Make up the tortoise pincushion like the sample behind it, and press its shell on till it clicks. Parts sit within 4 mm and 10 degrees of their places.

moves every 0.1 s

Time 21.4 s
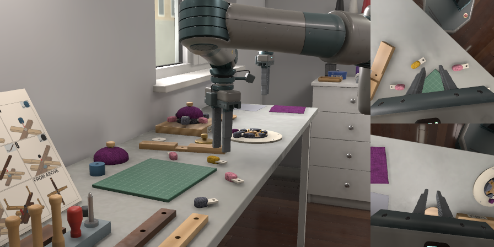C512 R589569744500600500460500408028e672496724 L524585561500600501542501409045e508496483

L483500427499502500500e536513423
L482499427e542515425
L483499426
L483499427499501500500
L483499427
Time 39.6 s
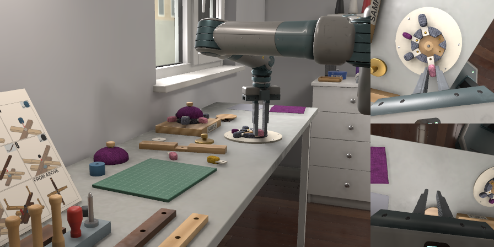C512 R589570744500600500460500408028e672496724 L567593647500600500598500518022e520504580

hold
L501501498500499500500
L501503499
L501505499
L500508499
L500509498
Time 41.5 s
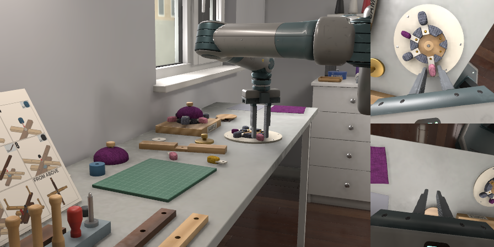C512 R589570744500600500460500408028e672496724 L567594647500600500598500519035e520505580

L471467478500502501500e484477472
L453475466500505502500e477480457
L442485458500508502500e473487446
L437493455499511503508e475494444
L436497455499512503500e477496441
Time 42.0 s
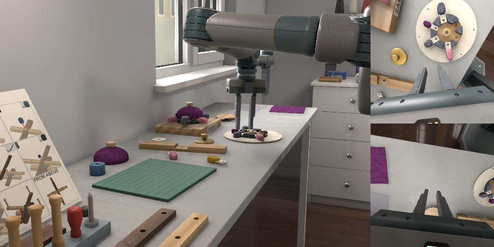C512 R589569744500600500460500408028e672496724 L548585634498600501599502510037e510497561

L437498455499513503500e481496442
L437498455499514504500
L437498454499514504500
L437499454498514504500
L436499454498513504500
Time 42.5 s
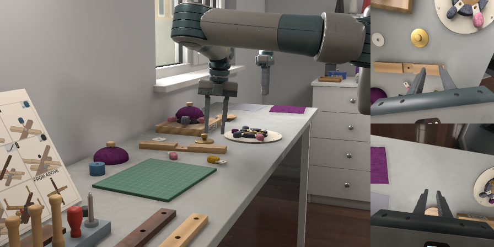C512 R589570744500600500460500408028e672496724 L523584617493600501599507492043e503496536

L436499455498513504500e496498452
L436498455498513504500
L436498455498514504500
L437498455498514504500
L437498455498514504500
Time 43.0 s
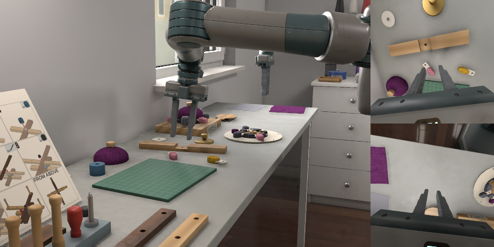C512 R589570744500600500460500408028e672496724 L495584599488599500595512471043e502496514

L437498455498513504500
L437499455498513504500e504502469
L437499455497513504500
L437498455497514504500
L437498455497514504500
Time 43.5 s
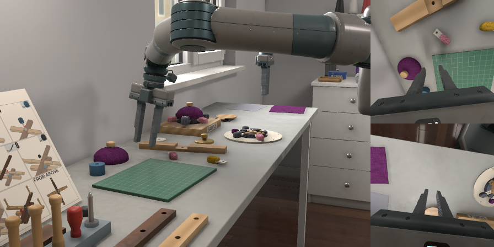C512 R589570744500600500460500408028e672496724 L464584578482598500586515451043e504497500

L437499455497513505500
L437499455497513505500
L437499455497513505500e501506494
L437499456497513504500e500506500
L437500456497513504500e498506507
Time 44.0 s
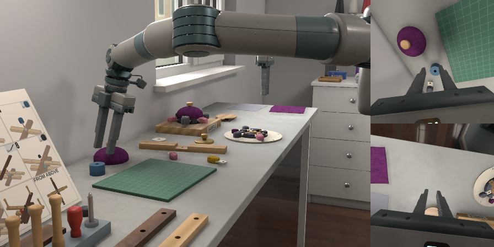C512 R589569744500600500460500408028e672496724 L437584559477597500573517434043e505500494

L437500456497512504500e496511513
L438500456497509504500
L446502462498506503500
L459506471
L475507482
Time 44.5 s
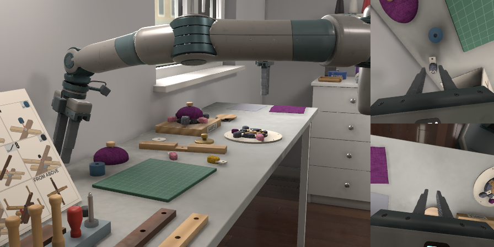C512 R589569744500600500460500408028e672496724 L411585542474597500564517425043e503505501

hold
L497501498
hold
hold
hold
hold
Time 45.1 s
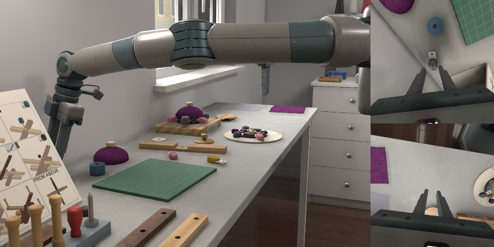C512 R589569744500600500460500408028e672496724 L408587540473596500564518425043e503507503

hold
L502498501
hold
L502498501
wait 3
L501509500500502500500
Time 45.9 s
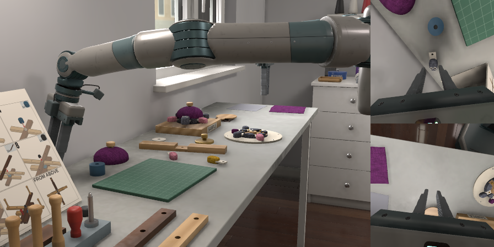C512 R589569744500600500460500408028e672496724 L408586540473596500564518425043e503507503

L501520500500503500500
L501528500
L501526500500502500500
L501518500
L501509500
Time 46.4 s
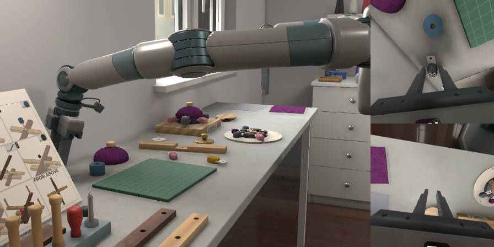C512 R589570744500600500460500408028e672496724 L408596540473596501561517423043e502513505

hold
L502500499500500500460
L502499499500500500460
L502499499500500500467
hold
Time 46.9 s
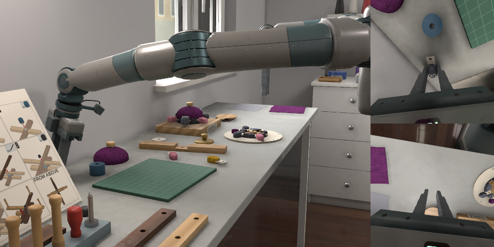C512 R589569744500600500460500408028e672496724 L408597540473596501561517423031e502513506

L501498500
L502486500
L505472503500499500500
L521463513500497500500
L539465526501494499500
L554476535502490498500
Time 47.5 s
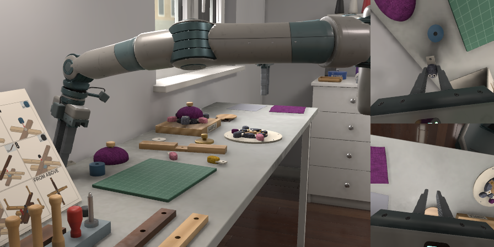C512 R589569744500600500460500408028e672496724 L413587544473596500563518425031e503506500

L560487540503485496500e503481490
L563495542503481495500
L564497543503478495500
L565498544503476495500
L565499543503476495500
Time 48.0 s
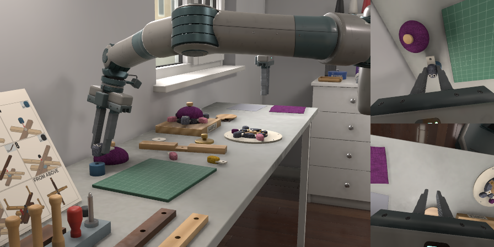C512 R589570744500600500460500408028e672496724 L437584560478597498580517442031e504499497

L565499543503476495500e496493522
L564500543502476495500
L564500544502475496500
L564500544501475496500
L564499544501476496500
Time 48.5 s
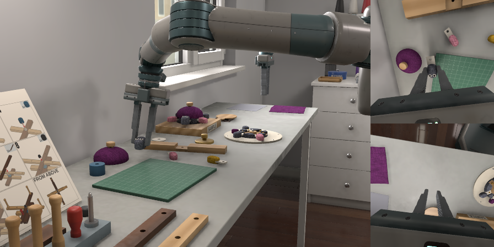C512 R589570744500600500460500408028e672496724 L464584579485599494596513476031e503496506

L564500543501476496500e497496539
L564500542501476496500
L564500542500475497500
L564500542500475497500
L564500543499476497500
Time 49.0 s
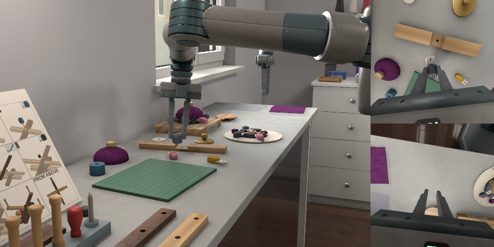C512 R589570744500600500460500408028e672496724 L495584599493599490598508516031e502495524

L564500543499476497500
L563500542499476498500e507501554
L563499542499475498500e510499555
L563499542498476498500e513499557
L563499542498476498500
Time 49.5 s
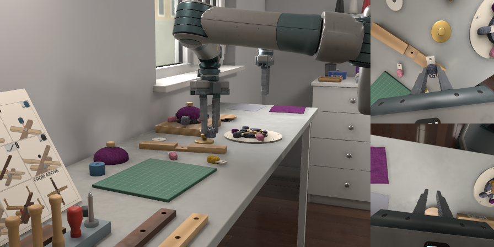C512 R589570744500600500460500408028e672496724 L522584618501599486587506549031e506495546

L563500542497476498500
L563500542497475499500
L564500542497476499500
L563499542497476499500
L563499542497476499500
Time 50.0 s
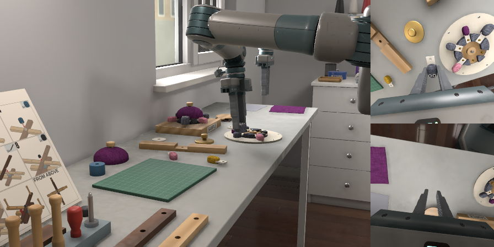C512 R589570744500600500460500408028e672496724 L550584637508598483564508577031e515496571

L563499541496478499500
L563500542496481499500e539505555
L562501542497486500500
L558504539499490500500
L542513527
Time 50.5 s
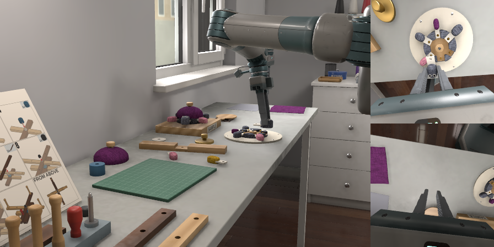C512 R589570744500600500460500408028e672496724 L577585655514597480542513590031e532498594

L523522514
L508520504
hold
hold
hold
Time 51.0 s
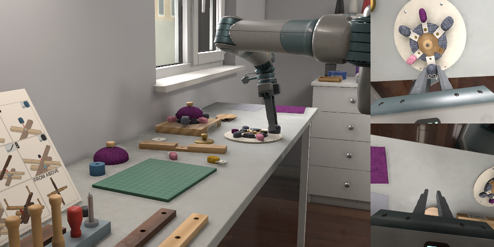C512 R589570744500600500460500408028e672496724 L582591659514597481540512591031e536502598

L500499499
hold
L500500497498499496500
L500500496497499493500
L500500496
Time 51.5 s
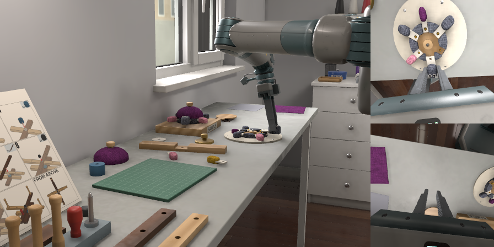C512 R589570744500600500460500408028e672496724 L583592658518596479540513591031e536504598

hold
L501499498500500499500
hold
L501499499
hold
hold
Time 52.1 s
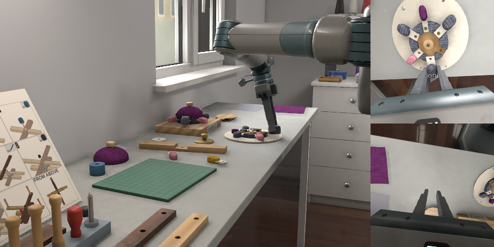C512 R589570744500600500460500408028e672496724 L582592658521595478540512591031e535505598

L500499498
hold
hold
L500499498
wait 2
L500500499
L500501499499500500500
L501503499
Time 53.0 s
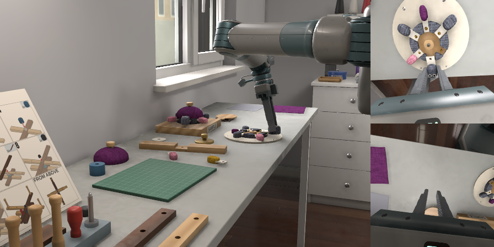C512 R589570744500600500460500408028e672496724 L582592658521595478540513591031e535505598

L501506499
L500509499
L500511499
L500510499
hold
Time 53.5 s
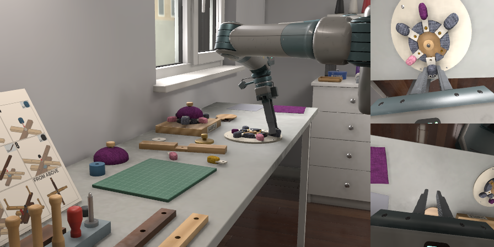C512 R589569744500600500460500408028e672496724 L583594658520595477539514591030e536507598

hold
L500499499
L500494499501500499500
L500492500499499494500
L500491499496498488500
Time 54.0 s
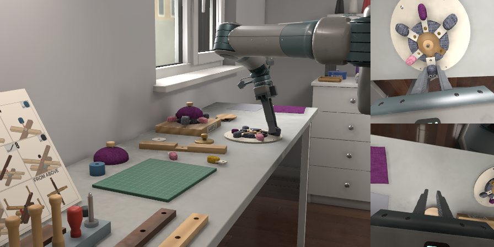C512 R589570744500600500460500408028e672496724 L582593658524594476540513591030e535507598

L500493499495497485500
L500495500495496484500
L500497500496497489500
hold
hold
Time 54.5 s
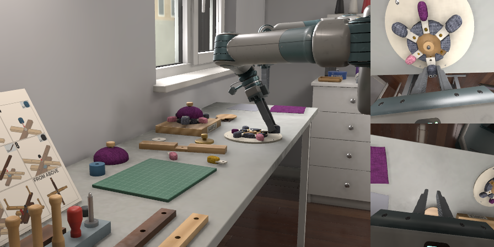C512 R589570744500600500460500408028e672496724 L582591659541587472538512592030e534514597

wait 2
L500499498
hold
L500500498499500501500
L500501498
L501503498
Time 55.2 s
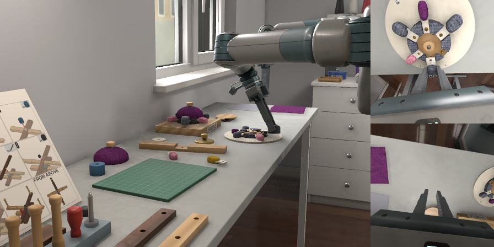C512 R589570744500600500460500408028e672496724 L582592658540587471538513592030e535514597

L501506498
L500509498
L500510498
L500508499
hold
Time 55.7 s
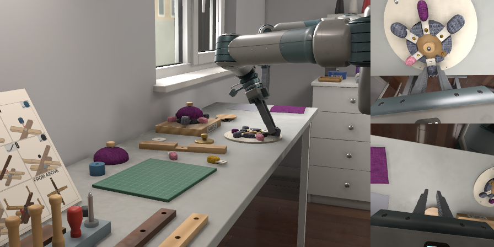C512 R589569744500600500460500408028e672496724 L582594658539587471538514591030e536515597

hold
hold
hold
L501498499500500500500
L500494499
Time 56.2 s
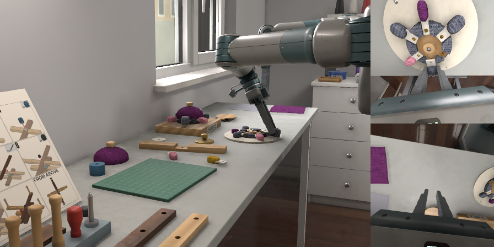C512 R589570744500600500460500408028e672496724 L582594658539587470538514591030e536516598

L500492499503499496500
L500492499505499491500
L500494498507499487500
L499496499507499486500
L500497500506499490500
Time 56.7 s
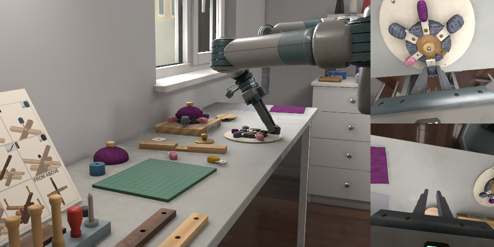C512 R589569744500600500460500408028e672496724 L582592658550583476538503592030e531518592

L500498499
L501498499
hold
hold
L500499499500500498500
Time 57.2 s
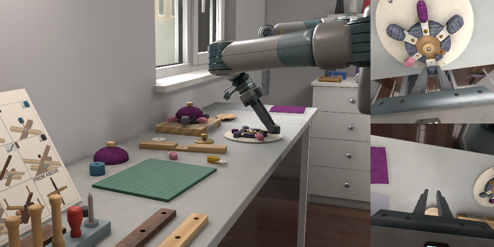C512 R589570744500600500460500408028e672496724 L582591658554582479538499593030e529520590

L500500499500500497500
L500501499
L501502498
L501503498
L501504498
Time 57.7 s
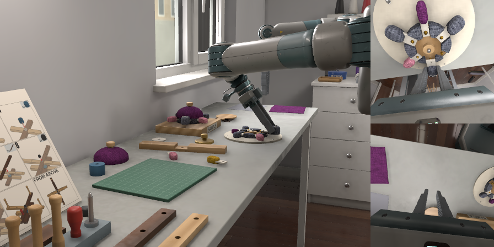C512 R589570744500600500460500408028e672496724 L582592658556580479537498593030e529522590

L500506499
L500507499
L500506499
hold
hold
